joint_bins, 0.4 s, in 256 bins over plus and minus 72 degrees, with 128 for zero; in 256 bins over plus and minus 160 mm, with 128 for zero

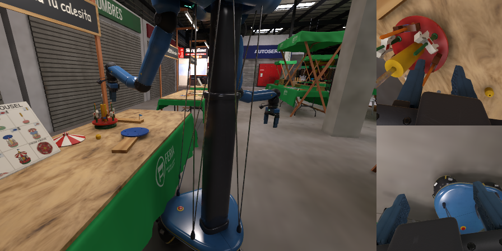R joints 96 -1 95 0 -94 4, 42 -562 816, 0 0 -100, -98 18 0, 94. L joints 32 26 89 3 -103 -106, 550 489 990, 21 6 -98, -95 -24 -22, 41. Torso joints 753. Base. Camera -839 506 1168, 87 -39 -28, -41 -91 1

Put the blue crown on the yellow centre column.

128 128 128 128 128 128 255 111 83 166 105 171 181 255 128 128 128 128
